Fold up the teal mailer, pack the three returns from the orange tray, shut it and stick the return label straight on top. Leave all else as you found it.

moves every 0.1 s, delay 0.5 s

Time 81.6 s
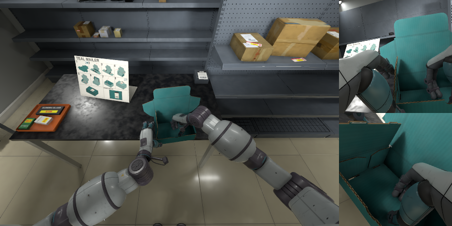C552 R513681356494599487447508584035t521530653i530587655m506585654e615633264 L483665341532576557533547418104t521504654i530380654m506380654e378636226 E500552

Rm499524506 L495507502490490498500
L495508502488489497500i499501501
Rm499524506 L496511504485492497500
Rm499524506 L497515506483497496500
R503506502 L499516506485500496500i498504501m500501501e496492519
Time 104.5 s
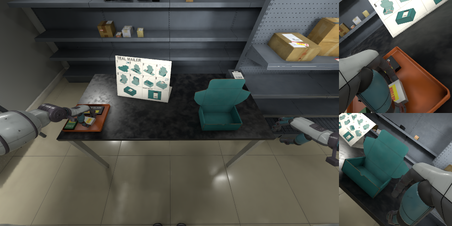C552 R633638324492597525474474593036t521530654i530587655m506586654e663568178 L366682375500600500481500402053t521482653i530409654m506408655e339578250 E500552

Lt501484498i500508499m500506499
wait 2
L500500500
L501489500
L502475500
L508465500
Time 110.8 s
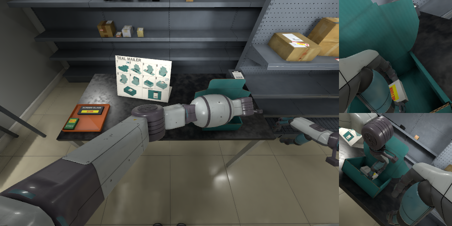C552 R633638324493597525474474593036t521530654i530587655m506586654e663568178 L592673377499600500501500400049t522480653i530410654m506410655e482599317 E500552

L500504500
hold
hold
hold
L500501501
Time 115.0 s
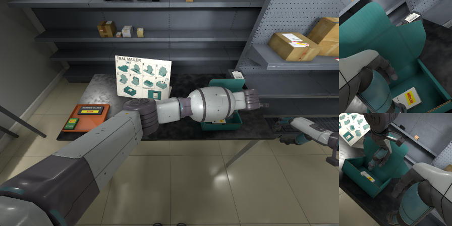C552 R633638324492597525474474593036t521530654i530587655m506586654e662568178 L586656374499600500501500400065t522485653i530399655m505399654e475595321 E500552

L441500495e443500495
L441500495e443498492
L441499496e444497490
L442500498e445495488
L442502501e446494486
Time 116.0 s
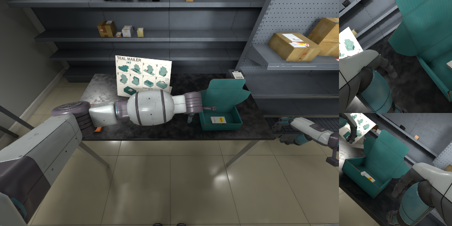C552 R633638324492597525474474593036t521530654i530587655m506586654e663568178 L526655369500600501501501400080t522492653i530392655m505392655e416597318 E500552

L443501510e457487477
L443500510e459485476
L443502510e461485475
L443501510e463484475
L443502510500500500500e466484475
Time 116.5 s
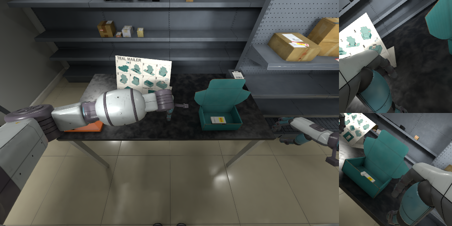C552 R633638324492597525474474593036t521530654i530587655m506586654e663568178 L497656374500600500501500400080t522492653i530392655m505392655e390592309 E500552

L443502510e468484474
L444501511e471484474
L444501510e473485475
L443502510e475485476
L443501510e477485476
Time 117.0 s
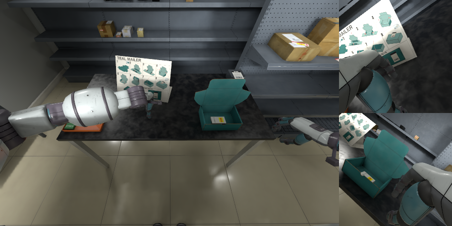C552 R633638324492597525474474593036t521530654i530587655m506586654e663568178 L464657379500600500501500400080t522492653i530392655m505392655e366582294 E500552

L443500510e480485477
L443501510e482485479
L443502510
L444501510
L444501510500501500500
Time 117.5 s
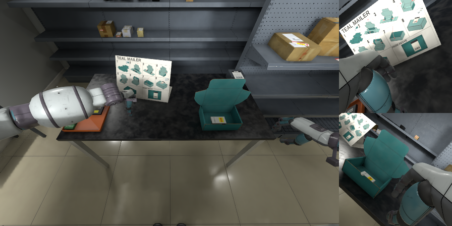C552 R633638324492597525474474593036t521530654i530587655m506586654e663568178 L435657384500600500501500400080t522492653i530392655m505392655e353574282 E500552

L443501510
L443501510e491488488
L444504510e493489491
L445507510e496493495
L446513510
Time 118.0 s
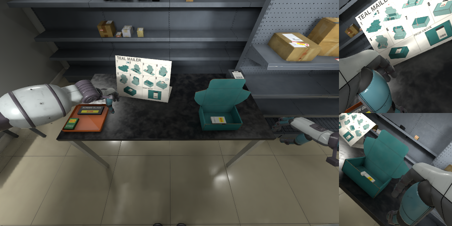C552 R633638324492597525474474593036t521530654i530587655m506586654e663568178 L409658389500600500500500400080t522492653i530392655m505392655e346569273 E500552

L447518510
L449524509
L452524508
L469515505
L488506502
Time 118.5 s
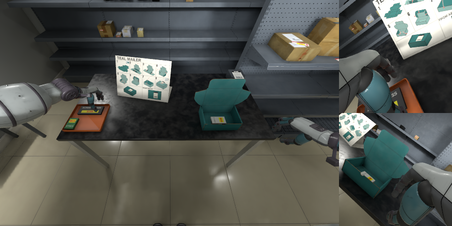C552 R633638324492597525474474593036t521530654i530587655m506586654e663568178 L380660394500600499500499400080t522492653i530391655m505392655e342564268 E500552

hold
hold
hold
hold
hold
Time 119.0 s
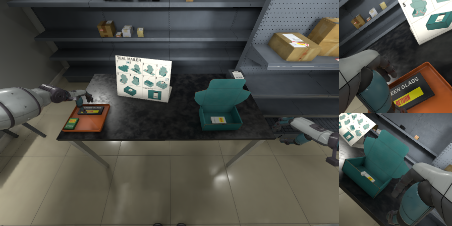C552 R633638324493597525474474593036t521530654i530587655m506586654e663568177 L358670397500600499500499400080t522492653i530391655m505391655e344567269 E500552

hold
L500500500
hold
hold
L499507500
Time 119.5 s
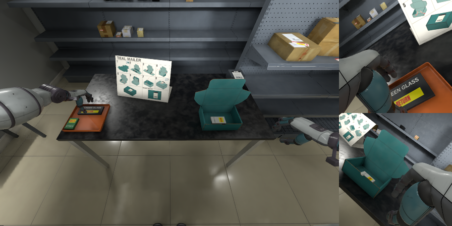C552 R633638324493597525474474593036t521530654i530587655m506586654e663568178 L358670398500600500500500400080t522492653i530391655m505391655e343567269 E500552

L498514500
L498519500e504505505
L499517500
L498511500
hold
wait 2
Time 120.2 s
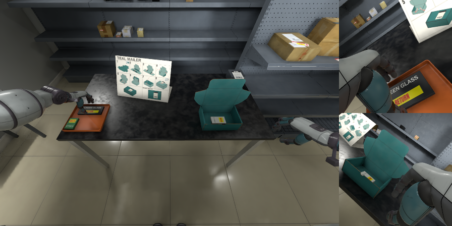C552 R633638324493597525474474593036t521530654i530587655m506586654e663568178 L358674398500600500500500400080t522492653i530391655m505391655e344569270 E500552

hold
L500503500
L500505500
L500506500
L500506500
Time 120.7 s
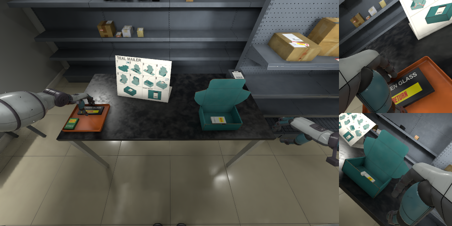C552 R633638324493597525474474593036t521530654i530587655m506586654e663568178 L357677398500600500500500400080t522492653i530391655m505391655e345570272 E500552

L500506500
L500500500
Lm500498500
hold
hold
hold
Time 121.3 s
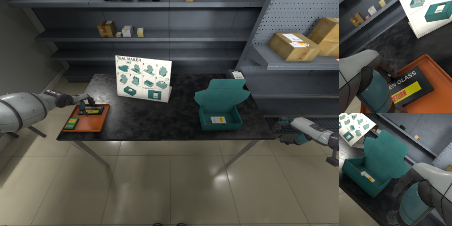C552 R633638324493597525474474593036t521530654i530587655m506586654e663568178 L357679398500600500500500400080t522492653i530392655m505392655e346571272 E500552

hold
L501501497500501500500
L501501495
L500502493
L499501493500500499500m500501500
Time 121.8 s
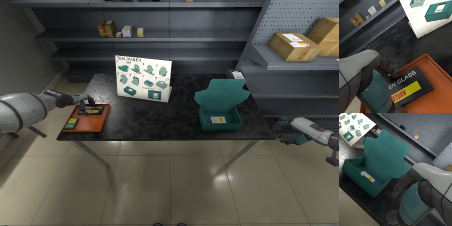C552 R633638324493597525474474593036t521530654i530587655m506586654e663568178 L357679398500600500500500400081t522493653i530392655m505391655e346571272 E500552

L499502491
L500502492m501502500
L500502498500500500500
L500503504
L501508505m500502500
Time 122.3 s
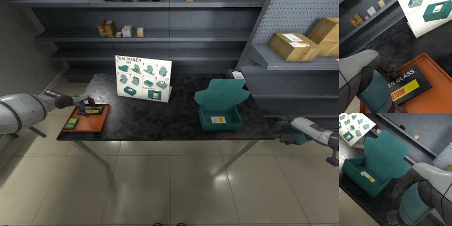C552 R633638324492597525474474593036t521530654i530587655m506586654e663568178 L357680396499600500499500400081t522493653i530391655m505390655e345571271 E500552

L500511502
L500509500
Lm499500500
Lm500499500
Lm500499500
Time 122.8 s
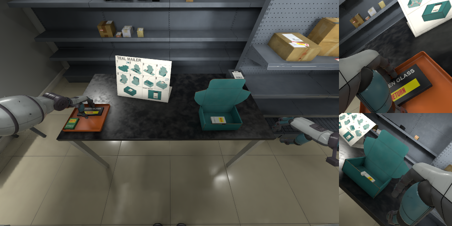C552 R633638324492597525474474593036t521530654i530587655m506586654e663568178 L357680395500600501499501400080t522493653i530391655m506392654e345571270 E500552

Lt500498500i500502500m500502500
L500502500t500495500i500505500m500505500
Li500505500
Lt500495500i500505500m500505500
Lt500495500i500505500m500505500
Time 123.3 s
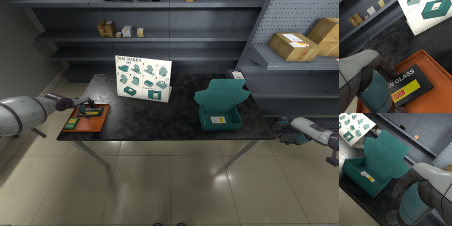C552 R633638324492597525474474593036t521530654i530587655m506586654e663568178 L357682395500600500499500400080t522493653i530391655m506392654e345572270 E500552

Lt500499500i500501500m500505500
Lt500497500i500501500m500501500
Lt500491500i500504500m500501500
Lt500485500i500508500m500502500
Lt500484499i500509499m500504499
Lt501484499i500510499m500506499
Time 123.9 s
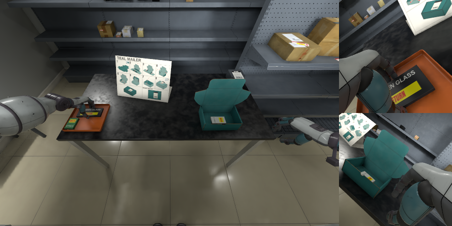C552 R633638324492597525474474593036t521530654i530587655m506586654e663568178 L357682395500600500499500400072t522491653i530397655m506399654e345572270 E500552

Lt501484499
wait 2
L500488500
L502474500
L509463499
L520464495
L533465494e493484493
L543467493
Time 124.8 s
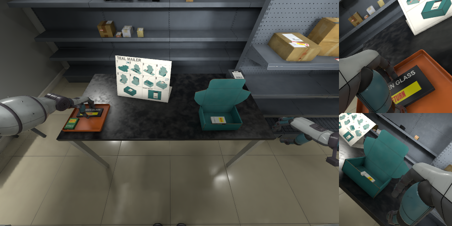C552 R633638324492597525474474593036t521530654i530587655m506586654e663568178 L357682395500600500499500400069t521489653i530399654m506399654e345572270 E500552

L549474492
L552482491
L555490491
L557496491e505505510
L558499491499500500500e507507513
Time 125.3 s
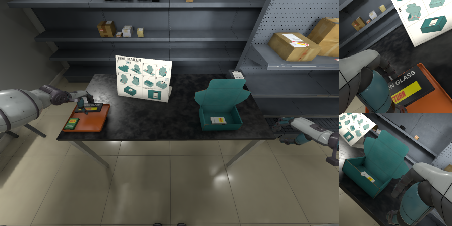C552 R633638324492597525474474593036t521530654i530587655m506586654e663568178 L365667393500600501499501400069t521488653i530399654m506399654e341565266 E500552

L558499491e509509515
L558499491e511511516
L557500491e513512518
L557499491e514514519
L557499490e516515521
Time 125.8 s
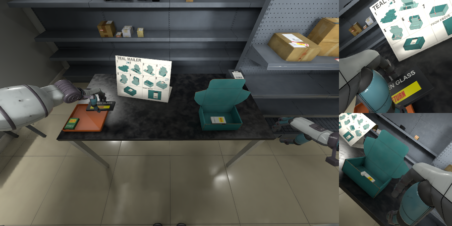C552 R633638324493597525474474593036t521530654i530587655m506586654e663568178 L395658388500600501499501400069t521488653i530399654m506399654e342566268 E500552

L558500490e518515522
L558499491e521515524
L558499491e524516525
L558500490e526517526
L557499491e528517526
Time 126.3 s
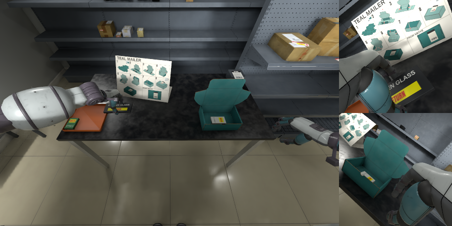C552 R633638324493597525474474593036t521530654i530587655m506586654e663568178 L425657384500600500499500400069t521488653i530399654m506399654e349572277 E500552

L557500491e530517527
L557499491e533517527
L558499490e536517527
L558499490500499500500e538516526
L558500490e541516526
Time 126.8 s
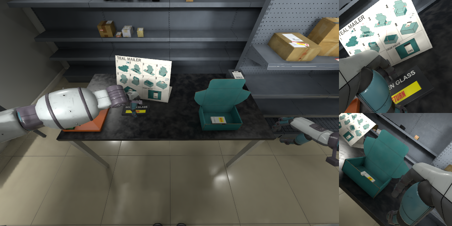C552 R633638324493597525474474593036t521530654i530587655m506586654e663568178 L452657379500600500499500400069t521488653i530399654m506399654e358579287 E500552

L557500491e542515524
L557499491e544514523
L557498491e546513522
L558499490e548513521
L558499491e550512519
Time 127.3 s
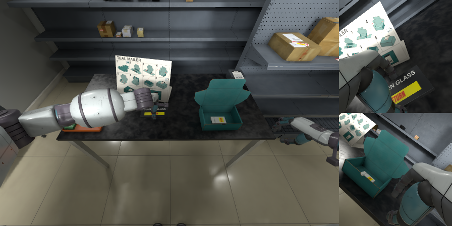C552 R633638324493597525474474593036t521530654i530587655m506586654e663568178 L484656374500600500500500400069t521488653i530399654m506399654e380589303 E500552

L558499493e551510517
L558499496e553508515
L558500500e555506514
L558500503e556504512
L558500504e556502510
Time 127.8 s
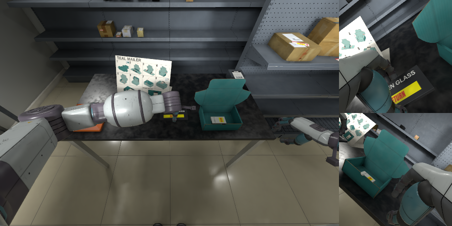C552 R633638324493597525474474593036t521530654i530587655m506586654e663568178 L514656369500600500500500400069t521488653i530399654m506399654e404596314 E500552

L558499505e557500507
L558499505e557499505
L558499505e557498502
L558499504e557497500
L558498505e558494498
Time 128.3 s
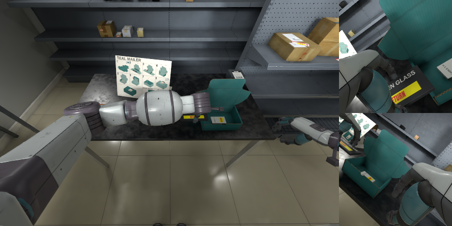C552 R633638324493597525474474593036t521530654i530587655m506586654e663568178 L541656368500600500500500400069t521488653i530399654m506399654e427599320 E500552

L553499505t502484499i499509499e555494495
L534499503e535496496
L513499501e512498498
hold
hold
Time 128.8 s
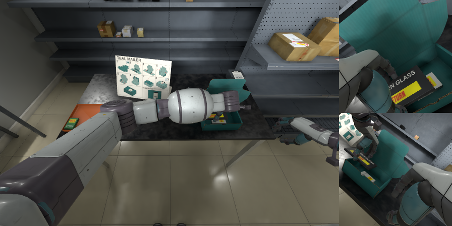C552 R633638324493597525474474593036t521530654i530587655m506586654e663568178 L574656371500600499500499400069t521488653i530399654m506399654e463597322 E500552

hold
hold
L501515507500499500500
L500531512
L499539510e506512492
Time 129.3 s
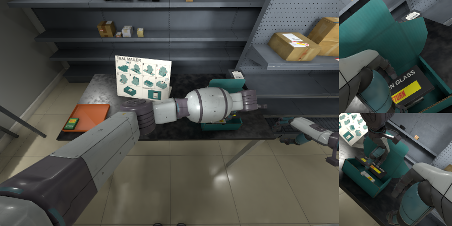C552 R633638324492597525474474593036t521530654i530587655m506586654e663568178 L586656372500600500500500400069t522488653i530399654m506399654e472596321 E500552

L500536506e505510493
L500530502
L500523500
L500515501
L500513500t500485499
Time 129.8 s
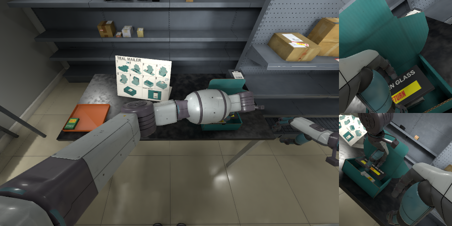C552 R633638324493597525474474593036t521530654i530587655m506586654e663568178 L586664375500600500501500400069t522488653i530399654m506399654e474599319 E500552

L500508500
hold
hold
hold
hold
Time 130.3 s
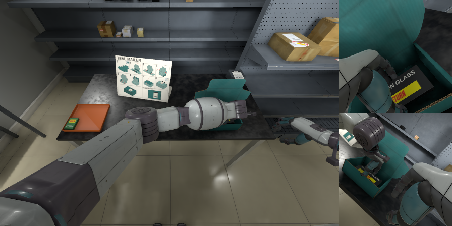C552 R633638324493597525474474593036t521530654i530587655m506586654e663568178 L586676376500600500501500400069t522488653i530399654m506399654e476603316 E500552

hold
L500501500
L500503500
L500504500
L500499500
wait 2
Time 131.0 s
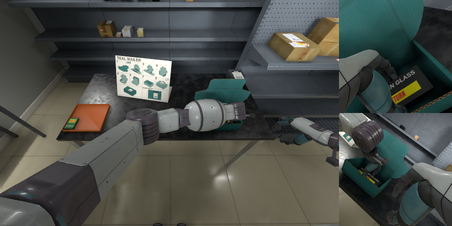C552 R633638324493597525474474593036t521530654i530587655m506586654e663568178 L586678376500600500501500400069t522488653i530399654m506399654e476604316 E500552

hold
hold
hold
L500500500t500492500i500505500m500503500
Lt500499500i500501500m500501500
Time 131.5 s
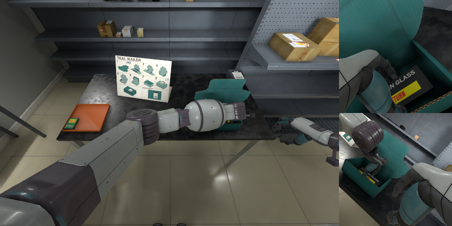C552 R633638324492597525474474593036t521530654i530587655m506586654e663568178 L586678376500600500501500400069t522488653i530399654m506399654e477604315 E500552

Lt500501500i500499500m500499500
hold
Lt501500500i500499500m500499500
Lt500501500i500499500m500499500
Lt500504500i500496500m500495500
Li500494500m500494500
Lt499503500i500496500
Lt499503500
L500490499m500497500
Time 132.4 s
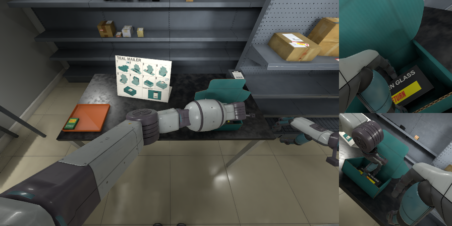C552 R633638324493597525474474593036t521530654i530587655m506586654e663568178 L586678376500600500501500400073t522491653i530397654m506397654e477604315 E500552

L500469498
L500451496e491483513
L500445492t500500499e491480514
L500457490t500498500m500501500e494485510
L500477494
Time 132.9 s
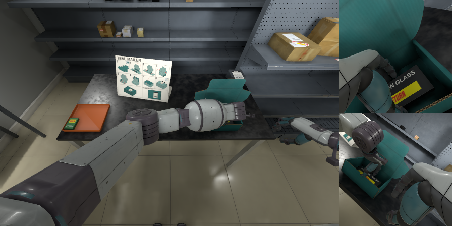C552 R633638324492597525474474593036t521530654i530587655m506586654e663568178 L586677376500600500501500400081t521493653i530392654m506393655e476604316 E500552

L500494498t500498500
Lt500499500
hold
hold
hold
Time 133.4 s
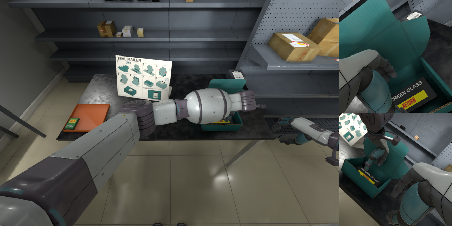C552 R633638324493597525474474593036t521530654i530587655m506586654e663568178 L586656373500600501501501400081t521493653i530392654m506391655e473597321 E500552

hold
L500500500
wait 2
L477499498t500503500i500497500m500497500e475500505
L454499496t500505500i500495500m500495500e450498510
L439500497e437499509
L439500496t500503500e439501504
L440500496e440502499
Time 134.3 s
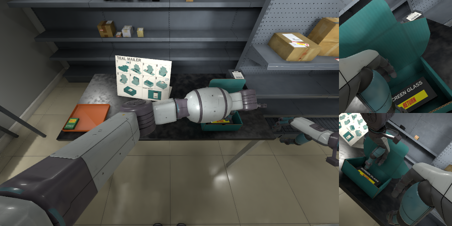C552 R633638324493597525474474593036t521530654i530587655m506586654e663568178 L586656373500600500501500400080t521492653i530392654m506392655e473597321 E500552

L441500495e441501496
L441500495e441499494
L441501495e442498492
L441501496499501500500e443497489
L441500497e443495487
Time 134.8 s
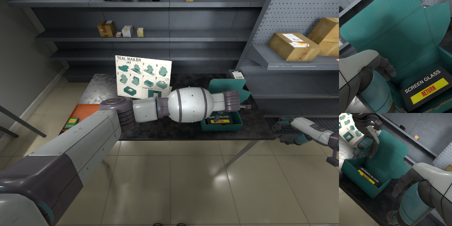C552 R633638324492597525474474593036t521530654i530587655m506586654e663568177 L565655371501600501501501400090t521497653i530387654m505387655e451596324 E500552

L441500498e444493485
L441501500e447492483
L441501501e448490480
L442502501e449489478
L442502501e451488477
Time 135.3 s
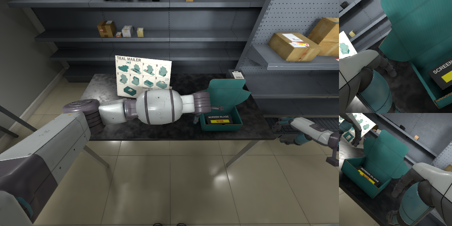C552 R633638324492597525474474593036t521530654i530587655m506586654e663568178 L532655369501600501500501400091t521498653i530387654m506387655e415596319 E500552

L442502501e452487475
L442501502e454485473
L442501502e456484471
L442502501e458484469
L442502501e460483468
